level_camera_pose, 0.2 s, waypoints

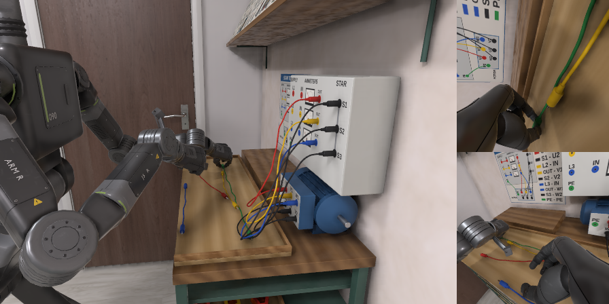R -129 280 830, -27 67 69, 93 0 36, 14, tips 15 26 125, 16 68 125, 7 43 74, -10 40 66, -22 39 60. L -28 393 1159, -4 74 67, -99 7 -14, 0, tips 13 -36 124, 16 -58 126, 6 -44 71, -10 -40 63, -21 -39 57. Base. Camera 418, 0 28 96, 100 1 0
R468570458473567569593500536014t500500500i500500500m500500500r500500500l500500500 L493598540496574567401507486000t500500500i500500500m500500500r500500500l500500500 B500500500

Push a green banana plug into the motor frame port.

L493597539495574567401506486000t503490497i502512496m500500498r500500498l501499498
